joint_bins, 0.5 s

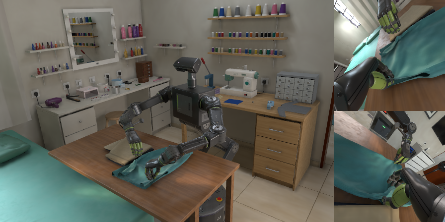R joints 74 15 -70 72 92 -62 -35, 543 58 859, 4 11 -99, 13 98 11, 41, tips 15 18 124, 21 75 125, 4 75 125, -12 76 122, -28 78 110. L joints 73 49 -75 61 119 -62 -68, 594 288 820, 10 -11 -99, -39 91 -15, 0, tips 15 -40 125, 21 -52 126, 3 -49 126, -12 -47 122, -28 -49 109. Torso joints 324. Base. Camera 1264 1335 1644, -57 -75 -34, -79 62 -5

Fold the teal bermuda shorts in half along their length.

143 106 118 102 104 131 151 111 128 128 128 128 128 128 128 128 128 128 128 128 128 128 128 126 143 122 161 107 164 168 0 128 128 128 128 128 128 128 128 128 128 128 128 128 128 128 128 128 128 128
